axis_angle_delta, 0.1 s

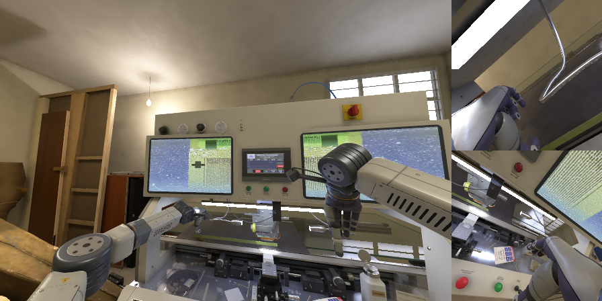R 625 17 185, 0 0 -100, 100 0 0, 96, tips 15 -12 123, 21 106 124, 4 106 125, -13 107 122, -28 104 102. L 762 582 67, 48 16 -87, -82 -27 -50, 41, tips 15 -9 117, 15 -85 118, 6 -43 75, -10 -40 66, -21 -39 60. Base. Camera 124 46 377, 85 52 10, 52 -85 0

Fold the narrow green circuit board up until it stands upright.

right position: 0.0 0.0 0.0
left position: -0.9 -0.3 0.5; gripper: 5.5; thumb: 0.0 1.2 0.7; index: 0.0 -1.8 0.6; middle: 0.0 0.0 0.0; ring: 0.0 0.0 0.0; little: 0.0 0.0 0.0
base: 0.0 0.0 0.0
